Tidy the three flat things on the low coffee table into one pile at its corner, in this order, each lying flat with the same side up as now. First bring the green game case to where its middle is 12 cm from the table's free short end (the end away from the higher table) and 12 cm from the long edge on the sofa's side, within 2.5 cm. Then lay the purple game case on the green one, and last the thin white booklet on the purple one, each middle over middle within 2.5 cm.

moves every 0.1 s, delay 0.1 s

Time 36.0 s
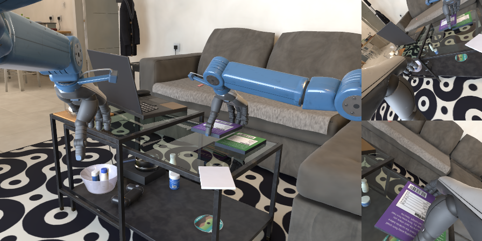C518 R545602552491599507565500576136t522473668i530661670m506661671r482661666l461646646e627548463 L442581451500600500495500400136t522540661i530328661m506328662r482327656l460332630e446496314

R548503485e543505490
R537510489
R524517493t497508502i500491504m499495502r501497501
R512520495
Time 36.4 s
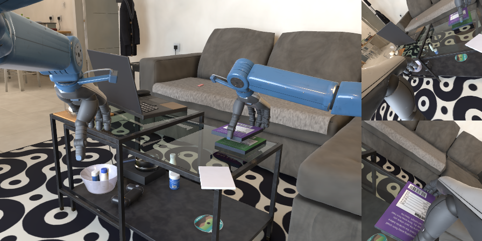C518 R564603547491599507565501576136t522473668i530661670m506661671r482661666l461647646e646551458 L442581451500600500495500400136t522540661i530328661m506328662r482327656l460332630e446496314

R505516498
R501507499
R500502499
hold
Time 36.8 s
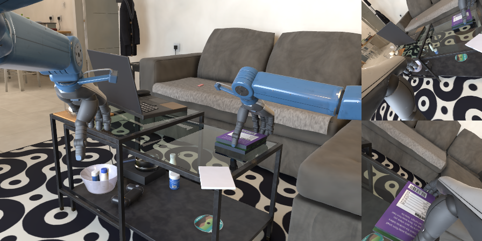C518 R567609546492599506565501576136t521473668i530661670m505661672r483661666l461646646e648552456 L442581451500600500495500400136t522540661i530328661m506328662r482327656l460332630e446496314

hold
hold
Rt501504502i500495502m500497501r500498501l499502499
Rt501500500i500500501m500500501r499500500l500501500
Rt499500500i500501500m500501500r500501499
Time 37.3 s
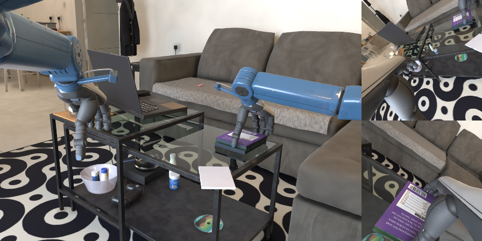C518 R567609545492599507565500576136t522472668i530661670m505662672r483661666l461647646e648552456 L442581451500600500495500400136t522540661i530328661m506328662r482327656l460332630e446496314

R500500500t496499499i500500499m500501499
Rt498499499i500501498m500501498r500501499
Rt500499499m500501498r500501499
Rt502495497i500505496m500505496r500505496l500505497
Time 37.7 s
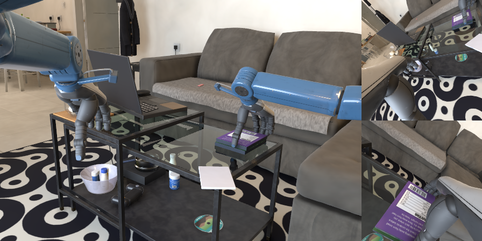C518 R567609546492599506565500576136t520471667i530663669m505663670r482663665l461647646e647552456 L442581451500600500495500400136t522540661i530328661m506328662r482327656l460332630e446496314

Rt497492496i500508494m500507494r500508494l500510493
Rt498491496i500508493m500508493r500508493l500510493
Rt501494497r500505495l499512490
Ri500501498m501502498l499510492
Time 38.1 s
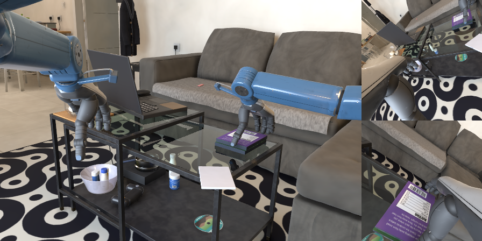C518 R567609546492599506565501576136t519461662i530671662m505672663r482672658l461656639e647552456 L442581451500600500495500400136t522540661i530328661m506328662r482327656l460332630e446496314

hold
Rl499506495
Rl499505495
R500495499l499504496
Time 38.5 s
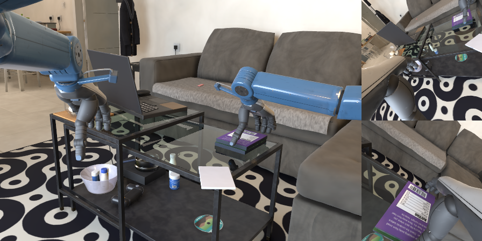C518 R566609546492599506565501576136t521460661i530672661m506673662r482673656l460665632e647552456 L442581451500600500495500400136t522540661i530328661m506328662r482327656l460332630e446496314

R500487498
R498479494500497500500
R494478487500492500500e509496505
R491483480500487499500e514496504
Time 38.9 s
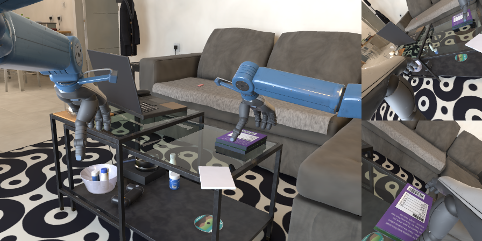C518 R566603544492599506563501577136t521460661i530672661m506673662r482673656l460667631e648552456 L442581451500600500495500400136t522540661i530328661m506328662r482327656l460332630e446496314

R490491477501483499500e518496502
R489497476500481499500e520496500
R489500477500480500500e520495501
R489501476500480500500e520495502
